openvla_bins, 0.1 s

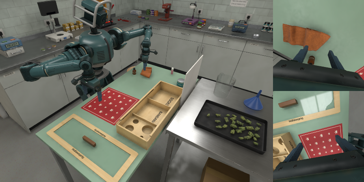R -259 27 958, 0 81 59, -83 -34 45, 110. L 76 -211 1423, -1 80 60, -18 59 -79, 68. Base. Camera 763, 0 -81 -59

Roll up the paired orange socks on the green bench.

128 128 128 128 128 128 255 129 133 130 134 130 128 157 128 128 128
